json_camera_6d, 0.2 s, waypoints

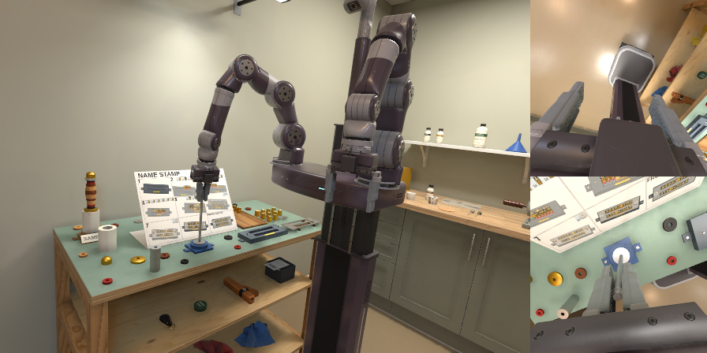R -238 78 1129, -20 92 35, 87 0 49, 15. L 204 62 730, -9 98 18, -80 -18 57, 94. Base. Camera 1363, 10 -98 -18
{"right": {"position": [-0.238, 0.078, 1.129], "rotation": [-0.453, -0.400, 0.797, 0.870, -0.003, 0.493], "gripper": 0.015}, "left": {"position": [0.204, 0.062, 0.730], "rotation": [-0.591, 0.097, -0.801, -0.802, -0.178, 0.570], "gripper": 0.094}, "base": [0.000, 0.000, 0.000]}

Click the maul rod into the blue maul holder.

{"right": {"position": [-0.238, 0.078, 1.129], "rotation": [-0.454, -0.400, 0.797, 0.870, -0.005, 0.493], "gripper": 0.034}, "left": {"position": [0.204, 0.062, 0.731], "rotation": [-0.591, 0.097, -0.801, -0.802, -0.178, 0.570], "gripper": 0.094}, "base": [0.000, 0.000, 0.000]}
